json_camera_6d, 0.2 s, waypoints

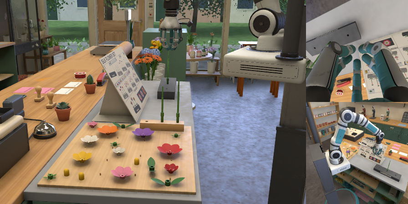R 87 -273 1665, -1 96 29, -99 4 -16, 22, tips 0 -18 147, 18 -6 147, 11 15 147, -11 15 146, -18 -6 147. Base. Camera 484, 1 -96 -29
{"arm": {"position": [0.087, -0.273, 1.665], "rotation": [0.167, 0.287, -0.943, -0.986, 0.038, -0.163], "gripper": 0.022, "thumb": [0.000, -0.018, 0.147], "index": [0.018, -0.006, 0.147], "middle": [0.011, 0.015, 0.147], "ring": [-0.011, 0.015, 0.146], "little": [-0.018, -0.006, 0.147]}, "base": [0.000, 0.000, 0.000]}

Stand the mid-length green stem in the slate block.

{"arm": {"position": [0.088, -0.254, 1.601], "rotation": [0.302, 0.271, -0.914, -0.953, 0.082, -0.291], "gripper": 0.022, "thumb": [0.000, -0.018, 0.147], "index": [0.018, -0.006, 0.147], "middle": [0.011, 0.015, 0.147], "ring": [-0.011, 0.015, 0.146], "little": [-0.018, -0.006, 0.147]}, "base": [0.000, 0.000, 0.000]}
